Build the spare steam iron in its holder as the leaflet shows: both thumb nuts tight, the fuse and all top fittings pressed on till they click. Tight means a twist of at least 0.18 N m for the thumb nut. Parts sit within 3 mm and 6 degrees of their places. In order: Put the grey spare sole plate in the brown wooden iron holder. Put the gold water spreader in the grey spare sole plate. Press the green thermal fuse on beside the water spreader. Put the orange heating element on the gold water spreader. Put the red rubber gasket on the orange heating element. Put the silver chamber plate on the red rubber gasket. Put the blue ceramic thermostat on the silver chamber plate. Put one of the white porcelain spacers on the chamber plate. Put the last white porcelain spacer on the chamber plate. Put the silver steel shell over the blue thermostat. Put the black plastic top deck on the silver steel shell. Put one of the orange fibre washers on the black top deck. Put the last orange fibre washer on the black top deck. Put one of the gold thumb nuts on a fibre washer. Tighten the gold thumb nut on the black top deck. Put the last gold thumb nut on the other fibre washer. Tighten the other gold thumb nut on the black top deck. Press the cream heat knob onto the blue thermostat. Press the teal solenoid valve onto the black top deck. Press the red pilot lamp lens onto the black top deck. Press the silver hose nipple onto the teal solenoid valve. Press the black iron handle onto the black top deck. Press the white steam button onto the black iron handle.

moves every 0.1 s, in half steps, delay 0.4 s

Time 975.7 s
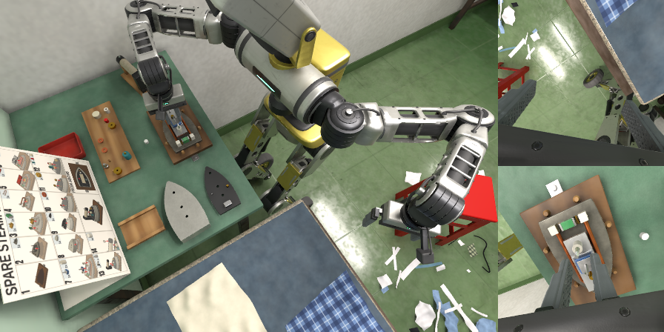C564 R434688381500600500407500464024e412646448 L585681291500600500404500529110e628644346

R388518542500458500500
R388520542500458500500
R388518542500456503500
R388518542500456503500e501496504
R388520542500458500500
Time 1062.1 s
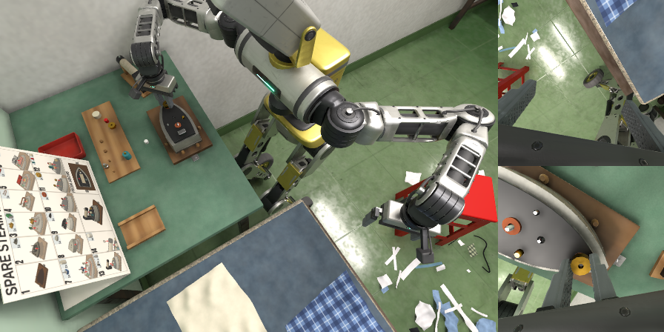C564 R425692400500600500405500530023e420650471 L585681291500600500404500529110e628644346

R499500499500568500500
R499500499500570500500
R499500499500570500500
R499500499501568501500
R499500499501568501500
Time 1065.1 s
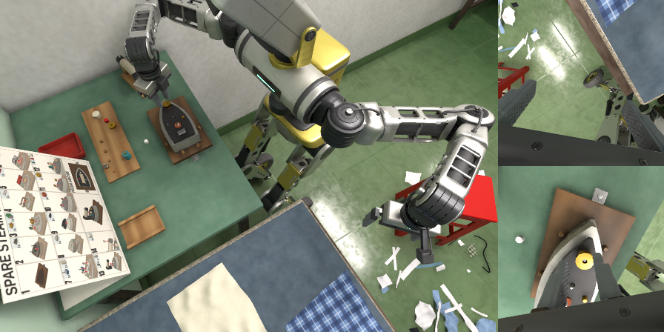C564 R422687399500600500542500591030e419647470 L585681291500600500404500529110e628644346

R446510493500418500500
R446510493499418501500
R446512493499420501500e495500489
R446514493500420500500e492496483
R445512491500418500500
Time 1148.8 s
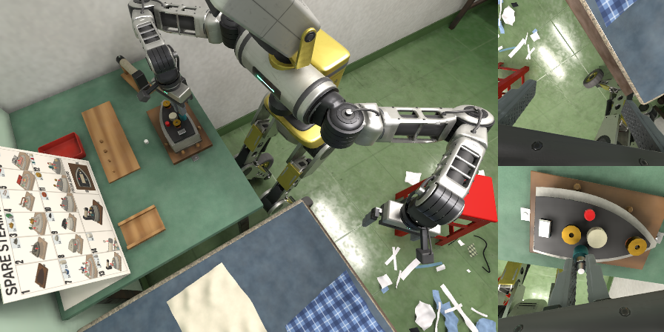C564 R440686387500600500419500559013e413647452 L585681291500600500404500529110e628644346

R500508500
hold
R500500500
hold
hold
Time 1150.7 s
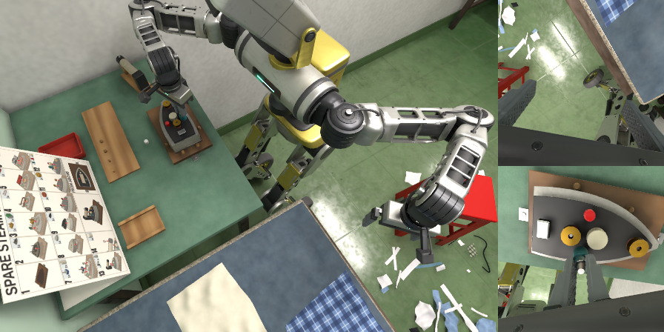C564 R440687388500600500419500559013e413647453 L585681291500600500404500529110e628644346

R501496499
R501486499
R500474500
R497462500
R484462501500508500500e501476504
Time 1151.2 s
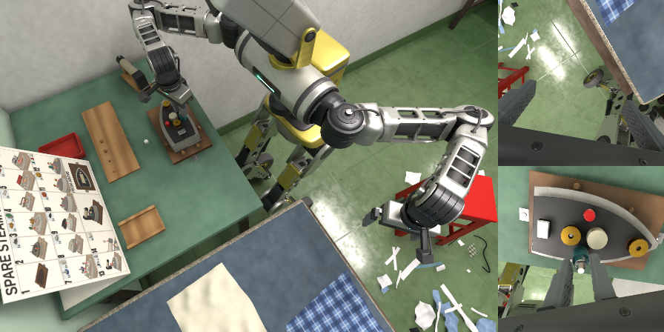C564 R440687388500600500419500559022e413647453 L585681291500600500404500529110e628644346

R465472500500522500500e505470517
R438482501500538500500
R412488500500552500500
R395494499500564500500
R390500499500568500500
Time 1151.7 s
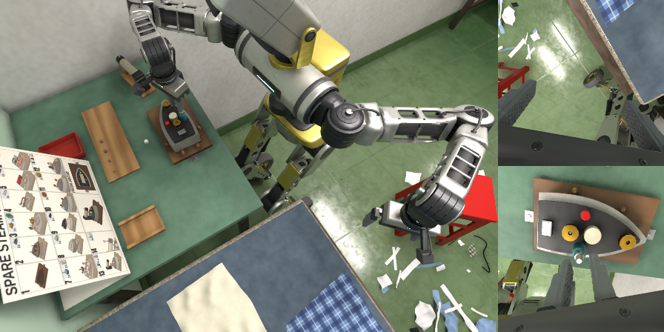C564 R437678387500600500422500563022e413643452 L585681291500600500404500529110e628644346

R385502501501570501500
R384502502501570501500
R385502501500570503500
R385504501500570503500
R392504499500566503500
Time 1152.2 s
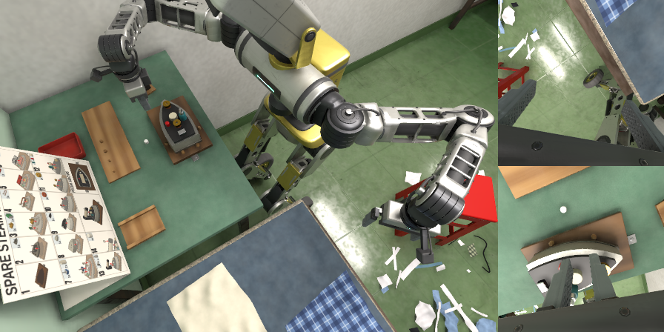C564 R411676387501600500466500594022e414642457 L585681291500600500404500529110e628644346

R402502498501560501500
R422502499501548501500
R446502498500532503500
R469500499500518503500
R487500498499508501500
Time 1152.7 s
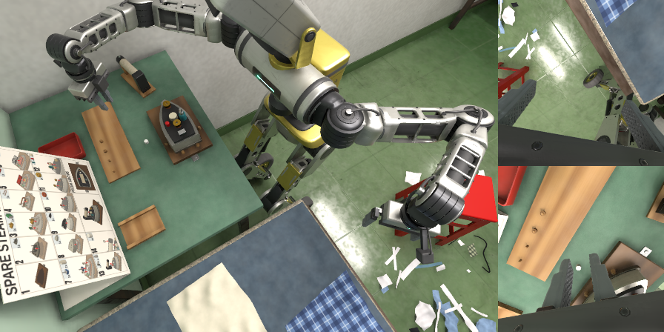C564 R384677388500600500525500597022e412642451 L585681291500600500404500529110e628644346

hold
hold
hold
B500500495
B500500481
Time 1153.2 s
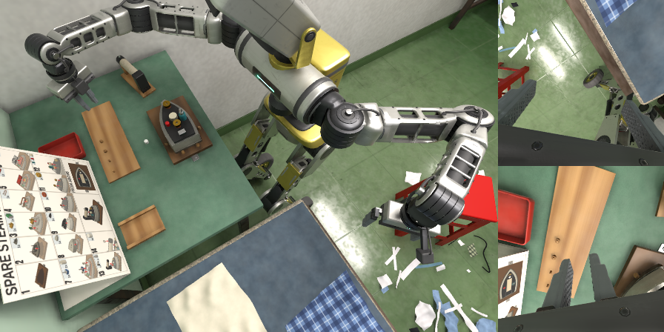C564 R371677387500600500550500586022e411641444 L585681291500600500404500529110e628644346

R500500503 B500500463
L497500500 B500500449
R500500503 B500500444
B500500448
B500500459
B500500477
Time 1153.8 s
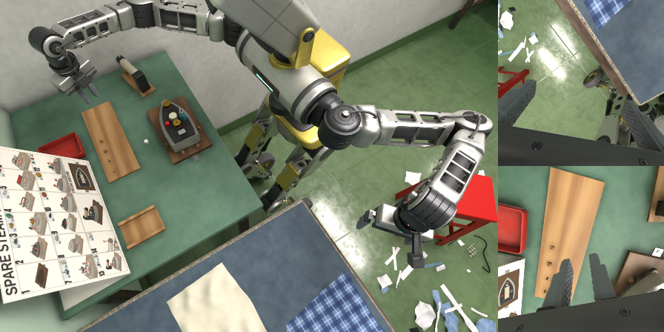C564 R370677396500600500555500583022e414641451 L579681288500600500406500535110e625644340

R500500497 B495500492
L503500500 B483500497
R501498499 B468500494
B458500490
B458500490
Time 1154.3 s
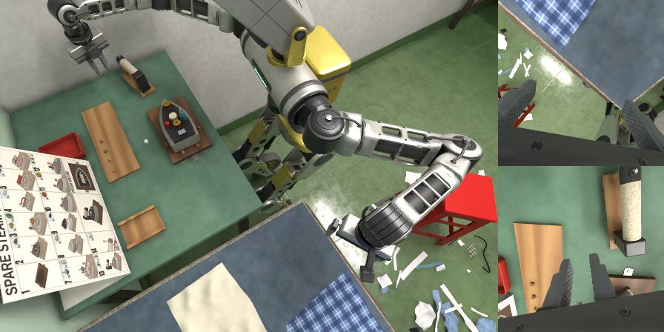C564 R372677423500600500568500573022e425641470 L560681281500600500413500549110e614644325

B469501492
B486501496
hold
hold
hold
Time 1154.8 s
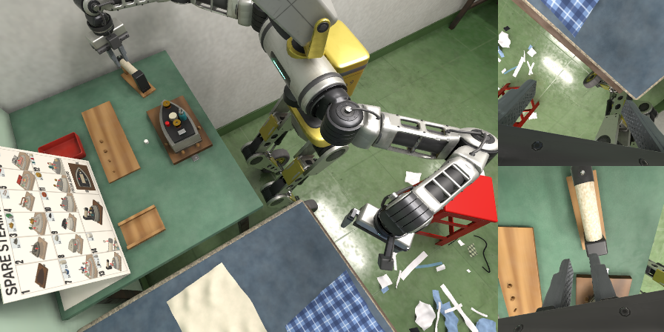C564 R388677434500600500570500571022e441641479 L572681287500600500415500552110e627644330

hold
hold
R500500500
hold
hold
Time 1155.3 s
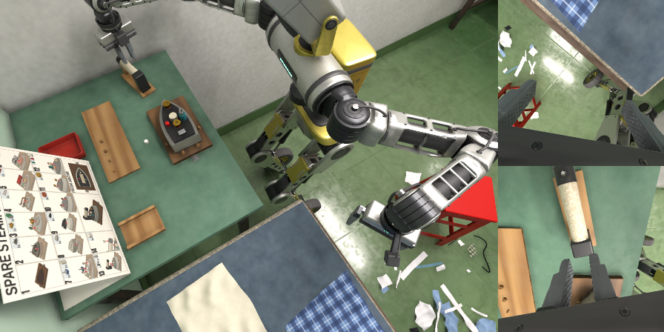C564 R391677436500600500571500571022e445641481 L574681288500600500415500553110e630644331

hold
R500516500500500500529
R499534501
R499542501
R499536501
R500522500
hold
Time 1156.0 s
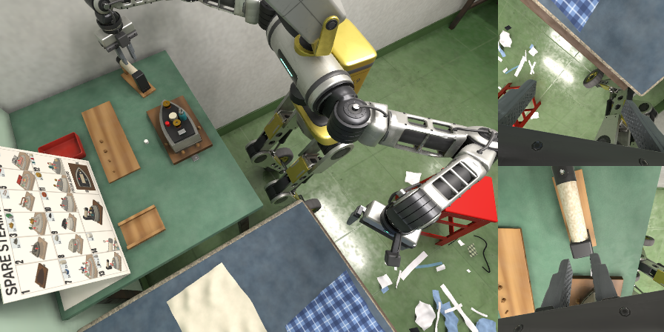C564 R391679436500600500571500571040e445641481 L574681288500600500415500553110e630644331

hold
hold
R499516501
R499532501
R501548501
R500556500
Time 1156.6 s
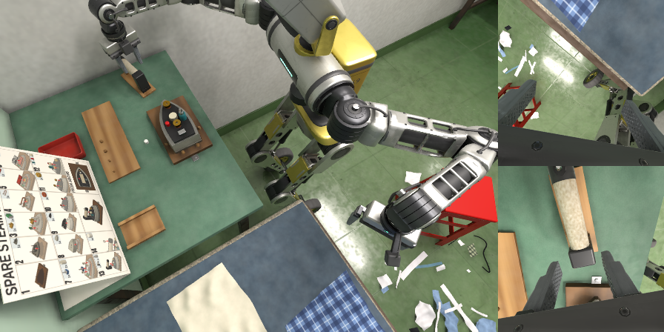C564 R391686436500600500571500571051e445644482 L574681288500600500415500553110e630644331

R500548500
R500532500
R500516500
hold
hold
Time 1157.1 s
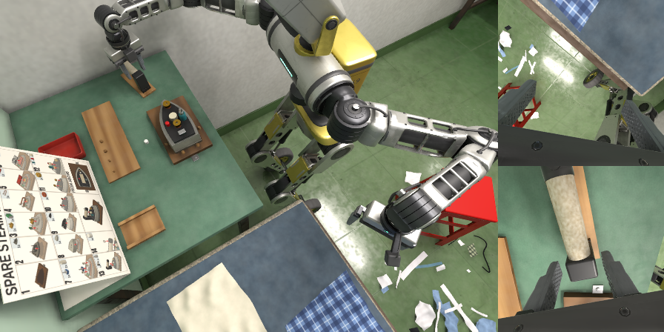C564 R391695437500600500571500571051e446648483 L574681288500600500415500553110e630644331

hold
R500500500500500500460
R500500500500500500460
R500500500500500500460
R500500500500500500490
R500494500500500500490
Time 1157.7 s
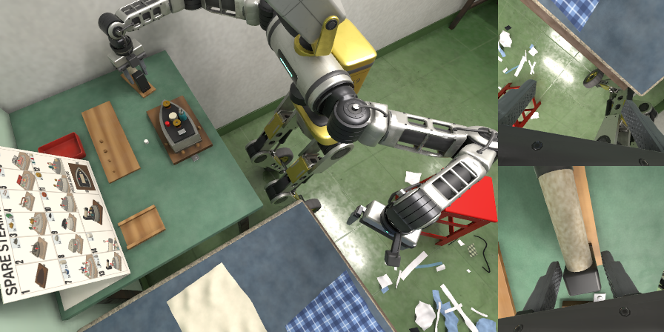C564 R391700437500600500571500571051e446650483 L574681288500600500415500553110e630644331

R500484500500500500490
R502468496
R507450490500502500500
R521436472500504500500
R538428450500506500500
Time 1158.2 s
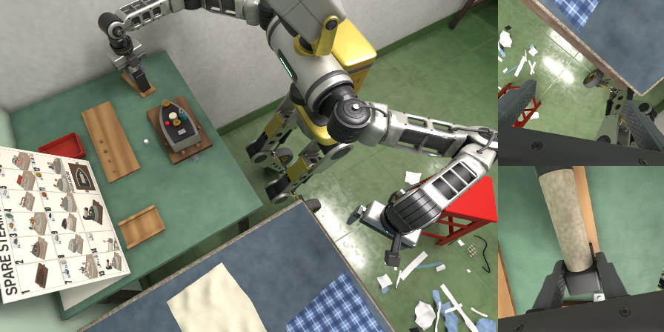C564 R391699437500600500571500571037e446650483 L574681288500600500415500553110e630644331

R552432432500508500500
R561444421500508500500
R565456414501510499500e489468461
R567462413501510499500e489462456
R567466410500510500500e493460457
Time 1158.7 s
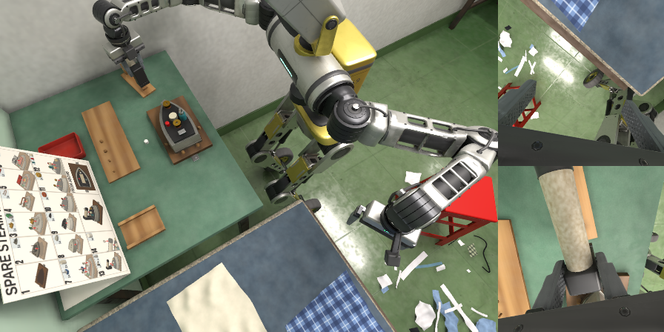C564 R397683429499600500573501568037e445645481 L574681288500600500415500553110e630644331

R568468409499510499500e493460449
R569470410499510499500e493466440
R569470410500510500500e499456435
R569478410500512500500e502460432
R567490413500512500500e504476431
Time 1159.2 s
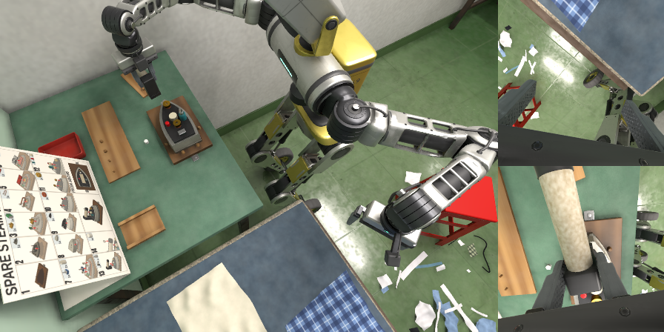C564 R413673407499600500579500562037e442636471 L574681288500600500415500553110e630644330

R556510425499508499500
R543528443499506499500
R527540467
R513540485500502500500
R503528494
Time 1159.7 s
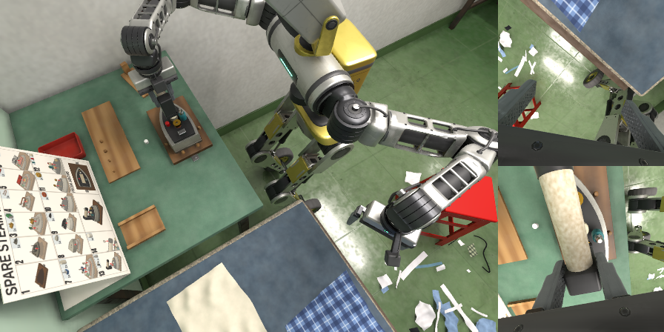C564 R434667381500600500585500553037e442626453 L574681288500600500415500553110e630644331

R500512500
hold
hold
hold
R500500500
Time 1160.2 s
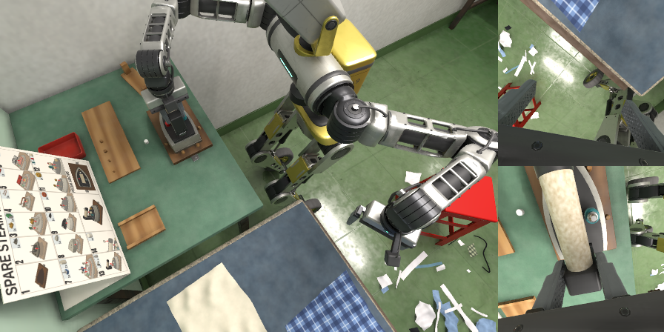C564 R439676374500600500587500550037e442630446 L574681288500600500415500553110e630644330

R500504500
R500508500500498500500
R499510501
R499510501
R500508500
R500506500
R500506500
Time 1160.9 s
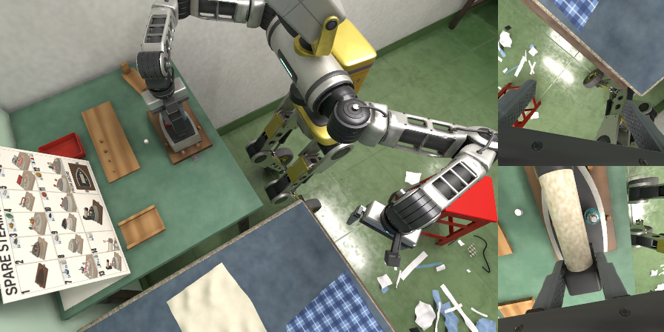C564 R439677374500600500586500551037e442630446 L574681288500600500415500553110e630644330

R500508500
R500508500
R500508500
R500508500
R501508501
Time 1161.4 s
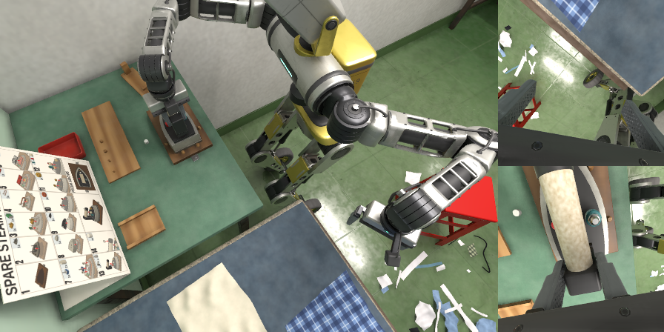C564 R439680374500600500586500551037e441632446 L574681288500600500415500553110e630644330

R501506501
R500508500
R500512500
hold
R501512501
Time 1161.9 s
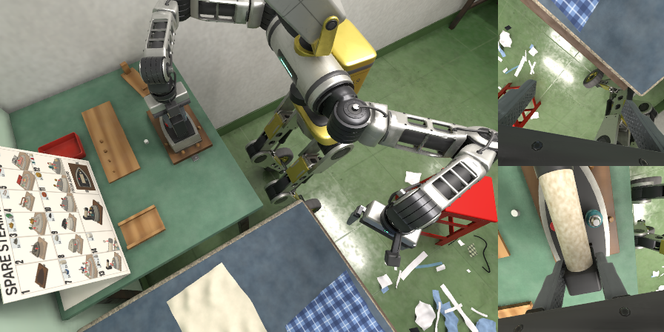C564 R439681374500600500586500551037e441633446 L574681288500600500415500553110e630644330

hold
R500500500500500500500
hold
hold
hold
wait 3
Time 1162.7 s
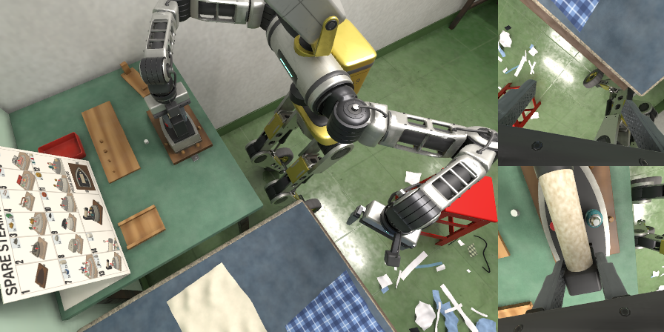C564 R439682374500600500586500551037e441633446 L574681288500600500415500553110e630645331

R500498500
R500496500
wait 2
R500494500
R501492501
R501492504500498500500
R503492506500496500500
R503492506
hold
R499494501
R499496499
R499496499
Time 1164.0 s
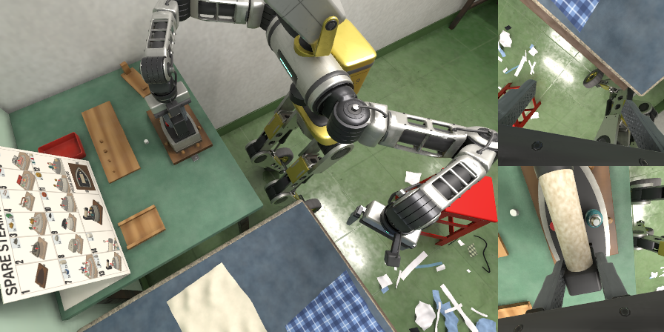C564 R440682375500600500585500553037e441633447 L574681288500600500415500553110e630644330

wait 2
R499494499
R499492499
R500492500500500500500
hold
R500494500
R500496500
hold
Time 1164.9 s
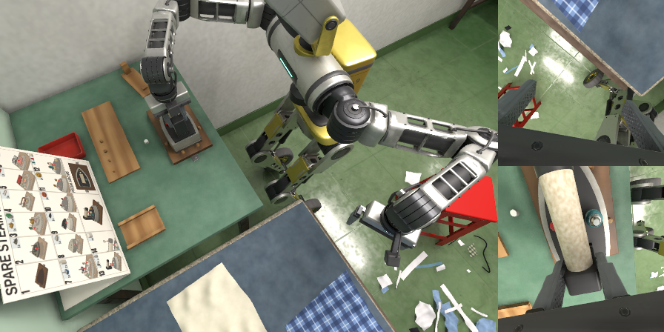C564 R440682375500600500585500552037e441633447 L574681288500600500415500553110e630645330

hold
R500500500500500500500
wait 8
R500500500500500500514
R500500500500500500507
hold
hold
R500494500
R500482500
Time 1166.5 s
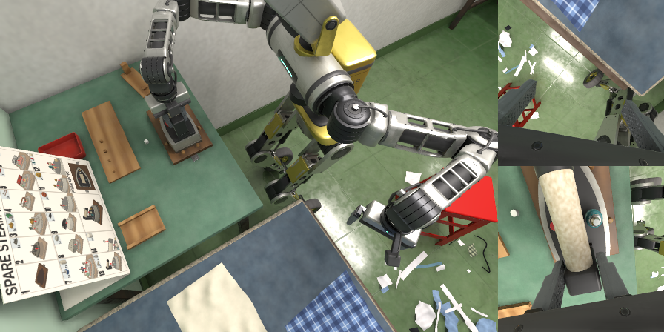C564 R439682375500600500586500552051e441633447 L574681288500600500415500553110e630644331

R501466501500498500500
R501452501
R492450500
R479462501
R456480500500502500500
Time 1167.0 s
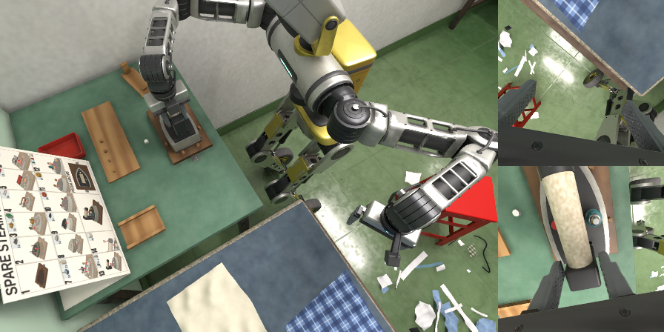C564 R439679375500600500586500552044e441632447 L574681288500600500415500553110e630644330

R431500499500504500500
R411522501500504500500
R400538501500504500500
R402556501
R414576501501502501500
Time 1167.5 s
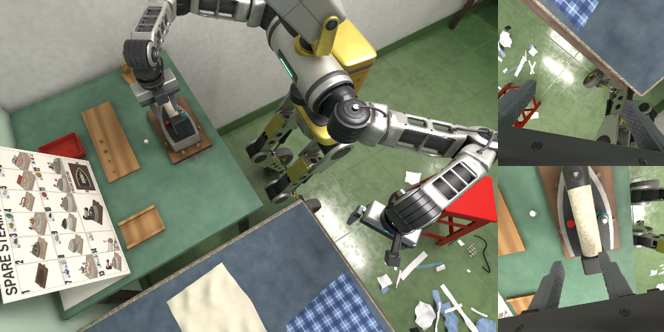C564 R432669375500600500586500552044e442627446 L574681288500600500415500553110e630644330

R435590501500502503500
R462592500
R480578499
R492556500
R497532500
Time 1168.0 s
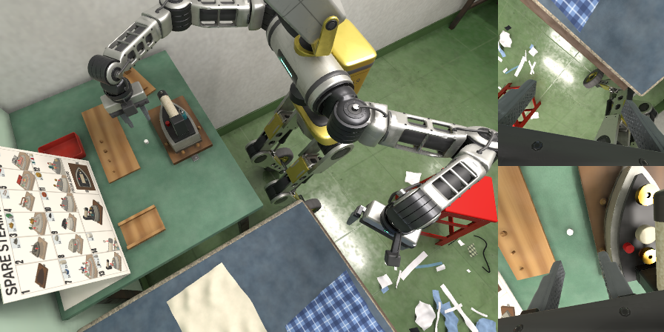C564 R408684375501600500587499549044e442635439 L574681288500600500415500553110e630644331

R500512500500502500500
R500502500
hold
hold
R500516500500500500482
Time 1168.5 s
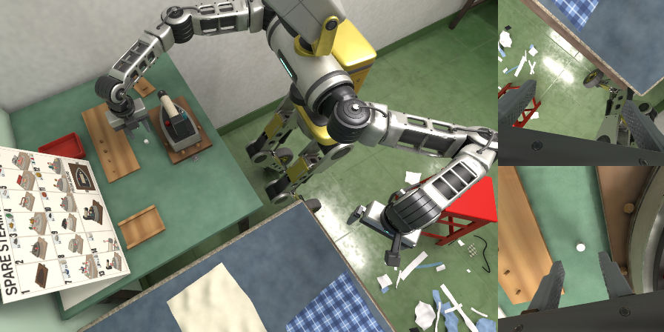C564 R404700375500600500587500549044e442643437 L574681288500600500415500553110e630645331

R499532501
R499548501
R500556500
R500548500
R500530500
R500514500
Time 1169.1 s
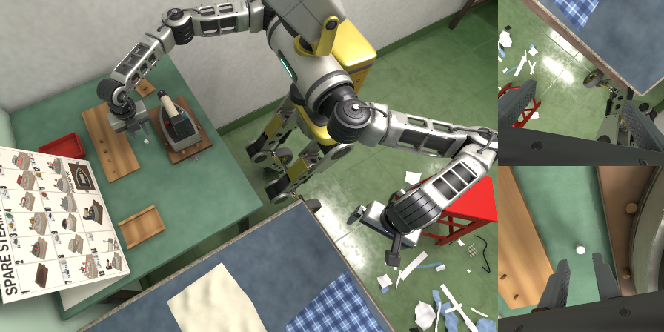C564 R404703375500600500588500548026e442645437 L574681288500600500415500553110e630644331

R500506500
hold
hold
R500498500500500500474
hold
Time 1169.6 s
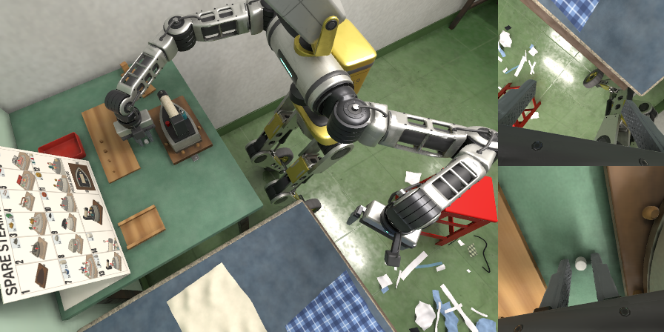C564 R404713375500600500588500548026e442651436 L574681288500600500415500553110e630644330

hold
R500500500
R500498500
R500490500
R500476500
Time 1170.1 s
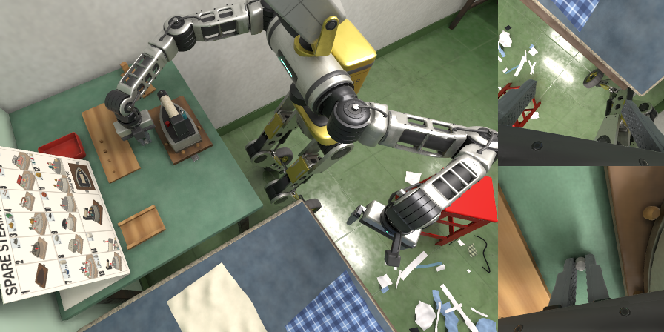C564 R404714375500600500588500548013e442651436 L574681288500600500415500553110e630644330

R501454501
R504432504
R511410512
R519396520
R532392531
R542398542
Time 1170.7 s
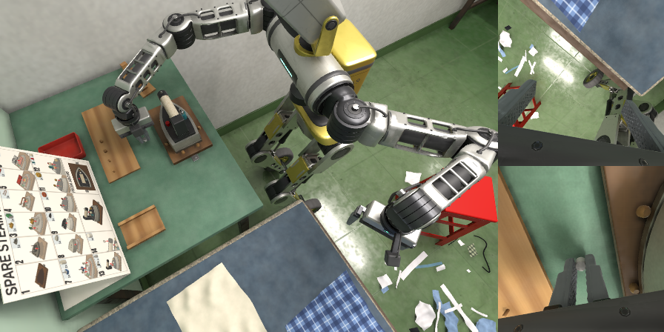C564 R404708375500600500588500548012e442648437 L574681288500600500415500553110e630644330

R555412556
R562426563
R559444560
R551464551
R536490535
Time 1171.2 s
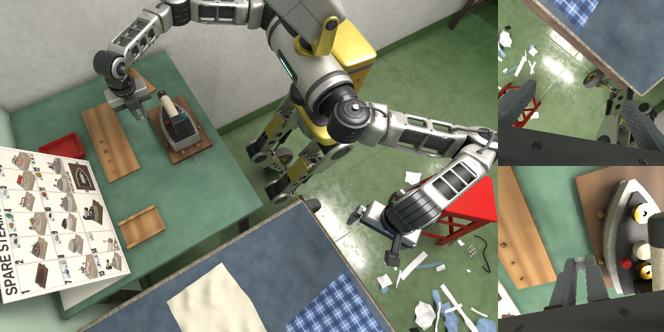C564 R411681382499600500588501548012e441634448 L574681288500600500415500553110e630644330

R522510521
R511512509
hold
hold
hold
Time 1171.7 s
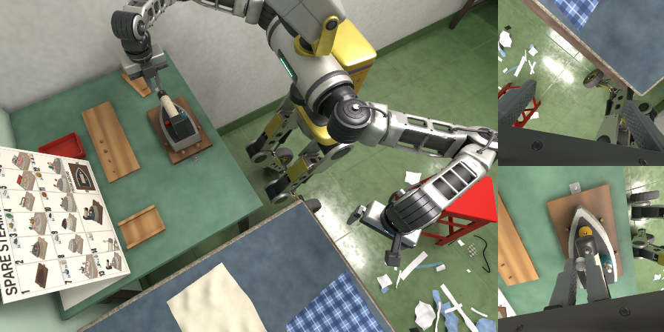C564 R425668397499600500588501548012e443629465 L574681288500600500415500553110e630644330

R499504499
R497506500
R497510500
R500512500
R500510500
R500508500
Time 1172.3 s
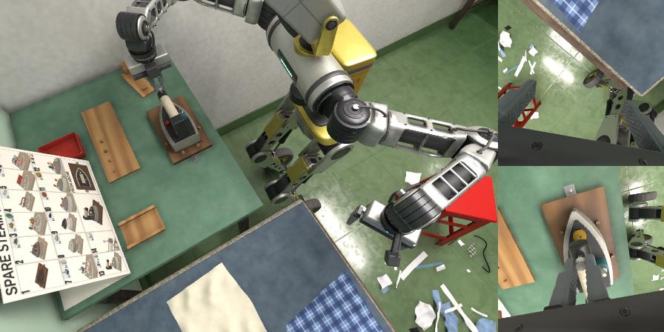C564 R426670398500600500588500548012e443630466 L574681288500600500415500553110e630644330

R500506500
R500506500
R500506500
R500508500
R500508500
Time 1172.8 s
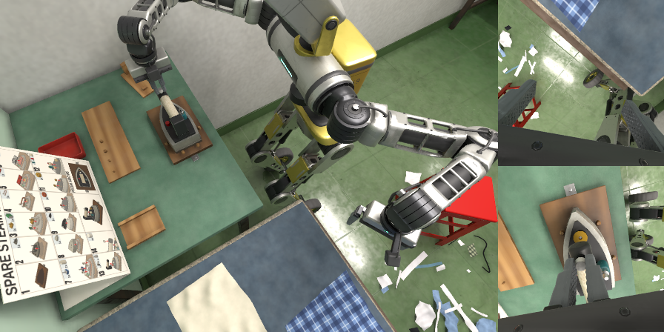C564 R426672398500600500588500548012e442631466 L574681288500600500415500553110e630644330

R500508500
R500508500
R500510500
hold
R500500500
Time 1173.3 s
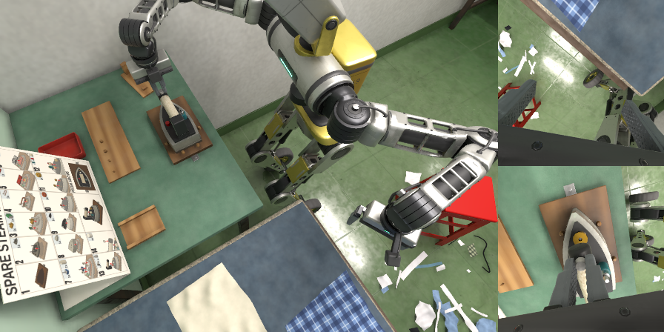C564 R426674398500600500588500548012e442632467 L574681288500600500415500553110e630644330

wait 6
R500498500
hold
hold
R500498500500500500515
R500498500500500500510
hold
hold
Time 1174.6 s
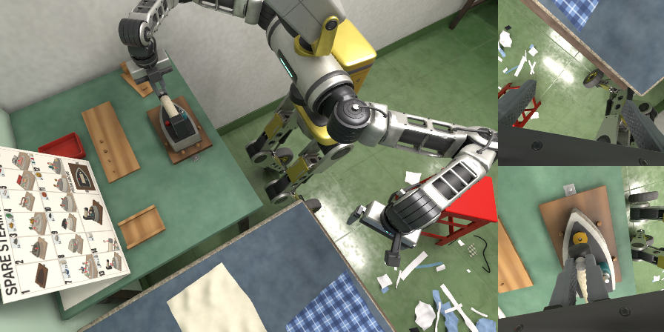C564 R426674398500600500588500548012e442632467 L574681288500600500415500553110e630644330

R500496500
R500488500
R501474499
R506456500
R514446500e510460499
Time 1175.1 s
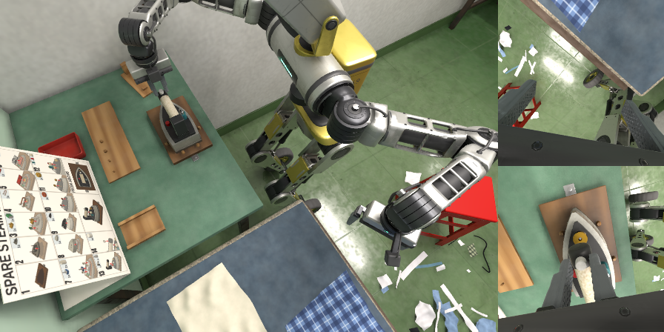C564 R426673398500600500588500548022e442632467 L574681288500600500415500553110e630644330

R527444502e514452503
R532450502e517452506
R527464502e515462508
R518478502
hold
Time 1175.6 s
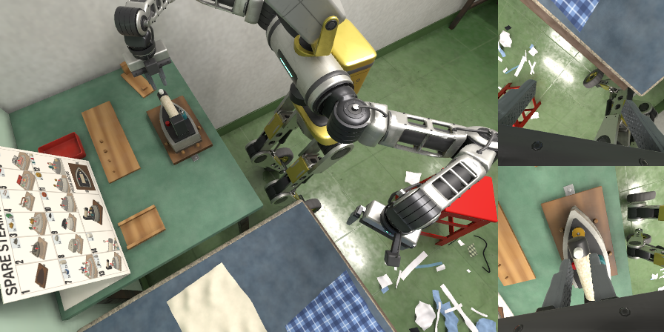C564 R427665398500600500588500548022e443626466 L574681288500600500415500553110e630644330

hold
hold
hold
hold
hold
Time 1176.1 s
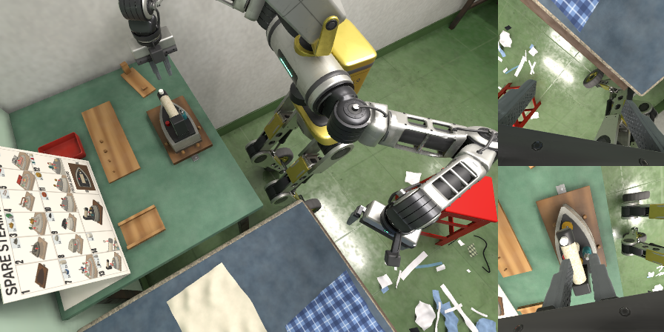C564 R433656398500600500588500548022e446618467 L574681288500600500415500553110e630644330

hold
hold
hold
hold
hold
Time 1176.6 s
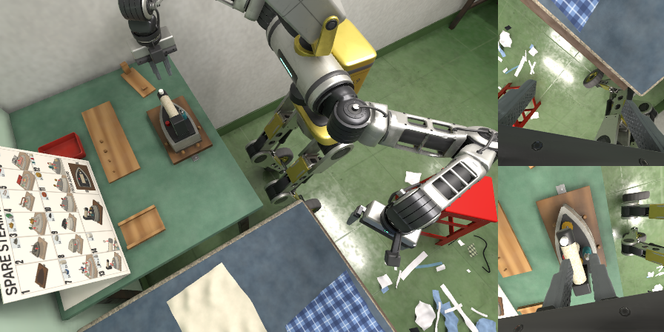C564 R433656398500600500588500548022e446619467 L574681288500600500415500553110e630644331

hold
hold
hold
hold
hold
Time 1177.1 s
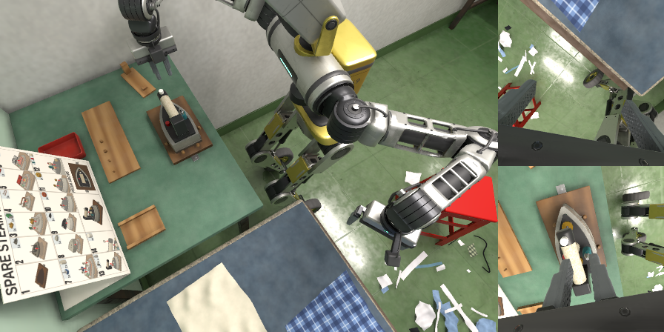C564 R433656398500600500588500548022e446619467 L574681288500600500415500553110e630644331

done
